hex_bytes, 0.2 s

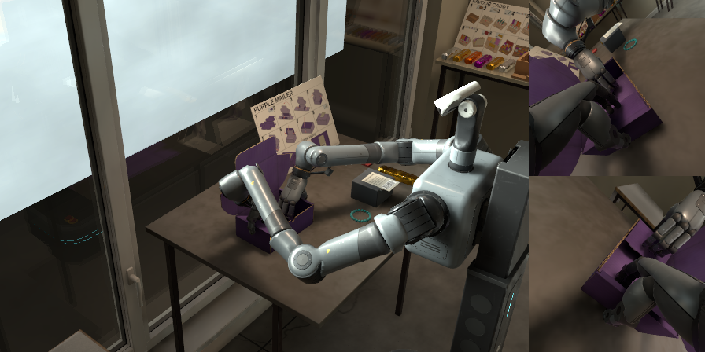R 106 1240 1758, 6 99 11, -63 12 -77, 51, tips 17 13 123, 27 80 125, 6 81 124, -16 81 121. L -18 1190 1623, -2 100 -1, -65 -2 -76, 52, tips 17 -12 124, 27 -81 124, 6 -81 124, -16 -81 121. Camera 1263, 0 53 85, 100 0 0

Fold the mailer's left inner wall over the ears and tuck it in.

8008018008008008005918008008008008008008008008008008008008068929257407FA801741800800800803812801800800800800800800
